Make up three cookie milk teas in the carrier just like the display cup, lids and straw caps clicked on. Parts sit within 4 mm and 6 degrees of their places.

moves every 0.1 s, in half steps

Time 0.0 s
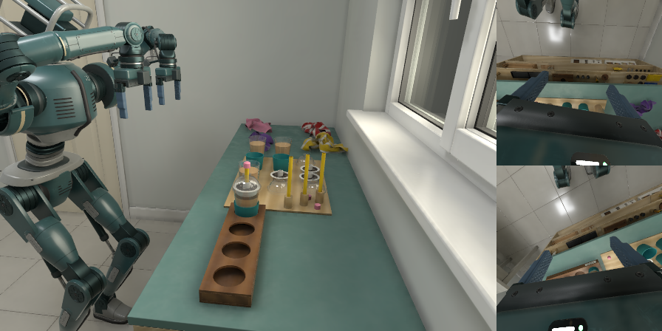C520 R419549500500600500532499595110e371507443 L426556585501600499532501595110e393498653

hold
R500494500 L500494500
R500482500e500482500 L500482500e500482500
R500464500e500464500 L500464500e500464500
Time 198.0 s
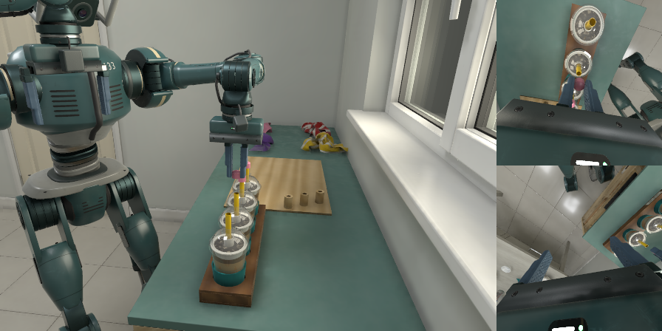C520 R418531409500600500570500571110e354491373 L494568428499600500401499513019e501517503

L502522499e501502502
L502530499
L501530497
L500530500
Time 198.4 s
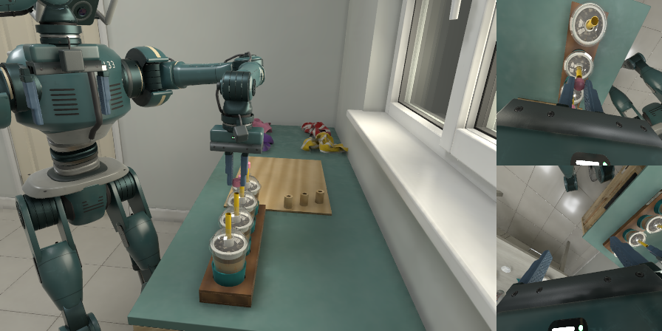C520 R418531409500600500570500571110e354490373 L494574428499600500401499513019e501518503

L500526500
L500522500
L500518500
L500516500
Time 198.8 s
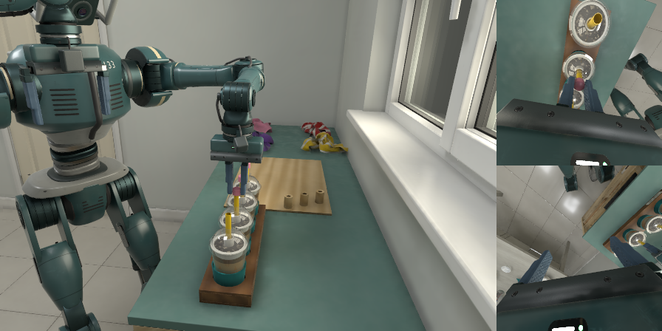C520 R418531409500600500570500571110e354490373 L494579428499600500401499513019e501521503

L500512500
L500508500
L500506500
hold
hold
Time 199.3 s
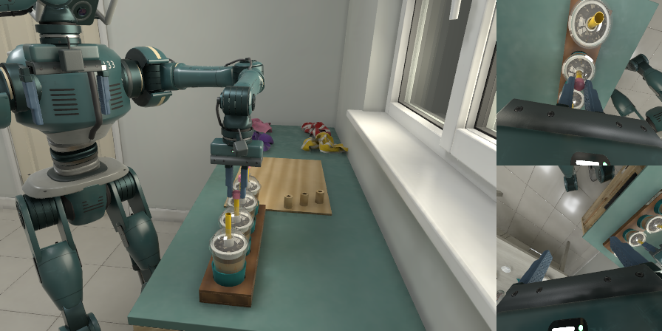C520 R418531409500600500570500571110e354490373 L494581427500600499401500513019e501522503

L501510502
L501516502
L499520503
L499522503
L502524503
L502526503
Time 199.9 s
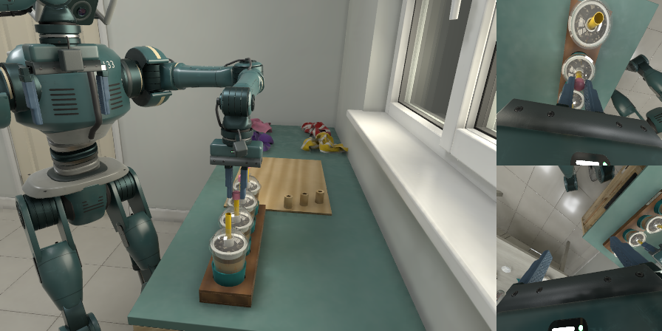C520 R418531409501600500570500571110e354490373 L494581427500600499401500513019e501522503

hold
hold
L502514503
L501504502
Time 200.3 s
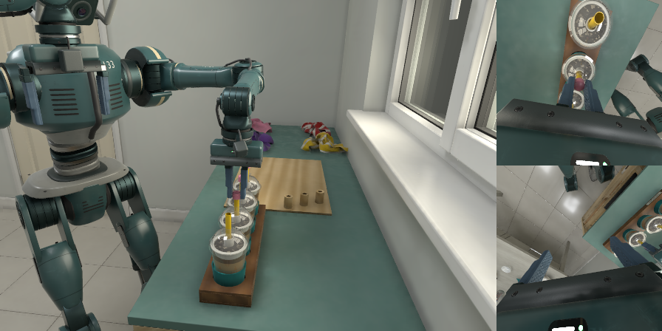C520 R418531409501600500570500571110e354491373 L494581427500600499401500513019e501522503

L501502502
L498500501502500499517
hold
hold
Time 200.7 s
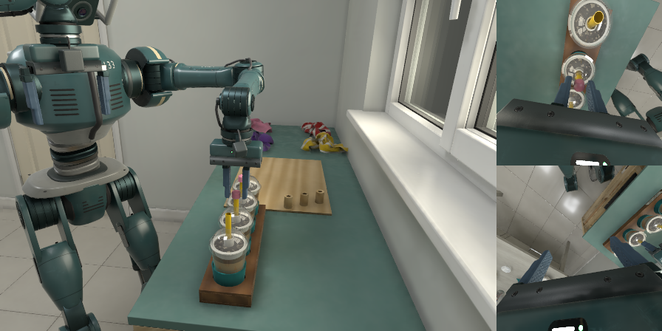C520 R418531409500600500570500571110e354491373 L494581428500600500401500513033e501522503

hold
hold
hold
L502486499
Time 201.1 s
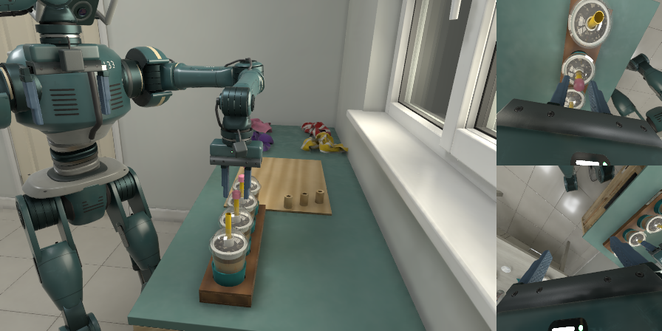C520 R418531409500600500570500571110e354490373 L494581428500600500401500513036e501522503

L500470504500502500500
L499456526500506500500
L500454554500510500500
L503470582498514501500
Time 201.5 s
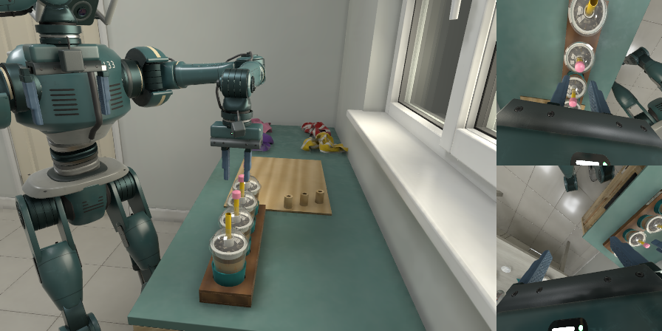C520 R418531409500600500570500571110e354490373 L494571436500600499402500519036e502518509

L502494604501518502504
L500504609501522502500
L500504612500522500500
L500504612500522500500
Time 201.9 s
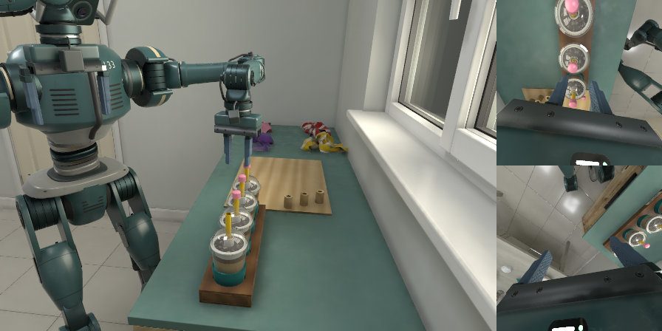C520 R418531409500600500570500571110e353490373 L495572460500600499406501534040e504519532

L500502612501520502500
L500504612503520501500
L499512608503520501500
L499536596501518502500
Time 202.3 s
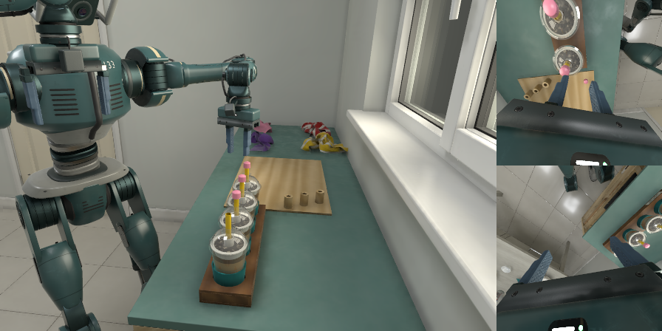C520 R418531409500600500570499571110e353490373 L495574484500600499412500548040e497522557

L501564583501516502500
L500584570501514502500
L499594557500510500500
L499594552500508500500
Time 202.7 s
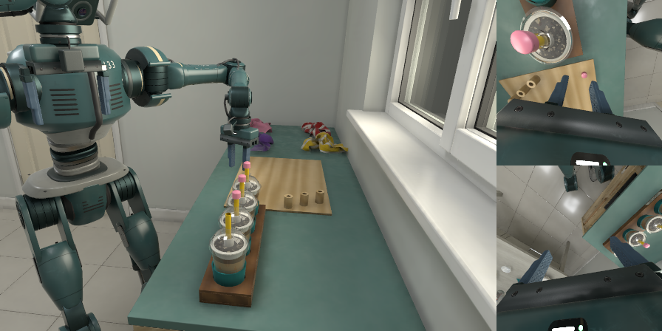C520 R418531409500600500570500571110e353490373 L495593499499600500417500556040e488526572

L501588548500510500500
L501574541500508500500
L499560533502506499500
L500540523
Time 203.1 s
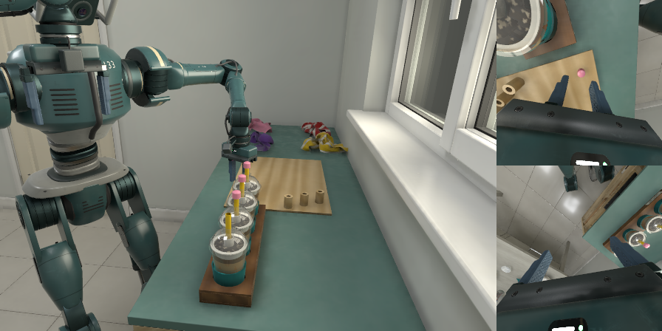C520 R418531409500600500570500571110e354490373 L495608507500600500421499561040e484527576

L499526514500502500500
L500512507
hold
hold
hold
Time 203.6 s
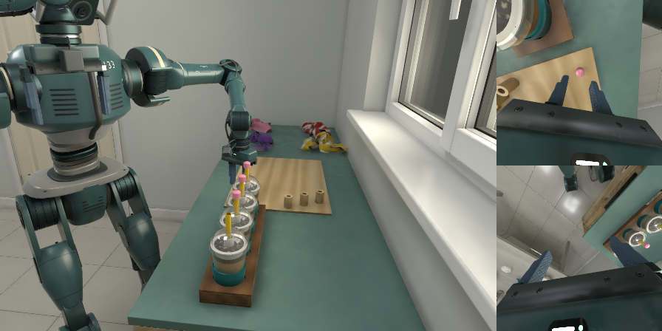C520 R418531409500600500570500571110e354490373 L495611509499600500421499562040e483527577

L499510498
L496520498
L497534499
L497542499
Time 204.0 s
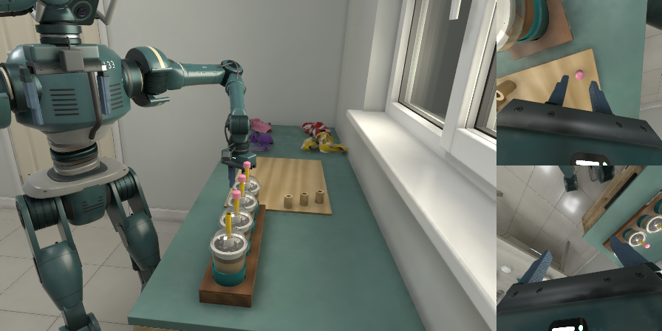C520 R418531409500600500570500571110e354490373 L494615508499600500421499561040e485528575

L499540498
L500534500
L500524500
L500514500
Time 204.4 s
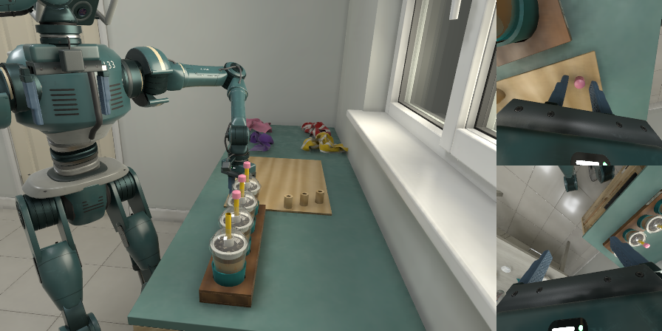C520 R418531409500600500570500571110e354490373 L494623508499600500421499561040e487530573

L500508500
hold
hold
L500498500500500500460
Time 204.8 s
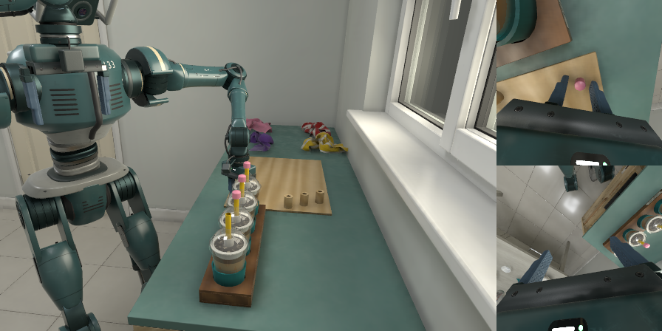C520 R418531409500600500570500571110e354490373 L494624508499600500421499562040e487530572

hold
hold
hold
hold
